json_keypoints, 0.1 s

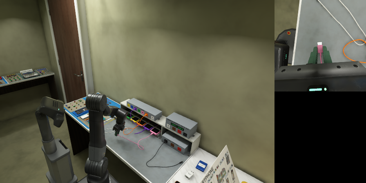R 383 186 67, -7 26 -96, 96 27 0, 15. Base. Camera -330 -733 1013, 65 63 -43, 70 -72 1
{"arm": {"points": [391.4, 155.0, 182.3, 366.2, 181.7, 66.7, 399.7, 191.1, 66.8]}, "base": [0.0, 0.0, 0.000]}

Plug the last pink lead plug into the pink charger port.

{"arm": {"points": [414.8, 148.4, 206.8, 404.1, 182.1, 91.7, 424.5, 182.4, 91.6]}}
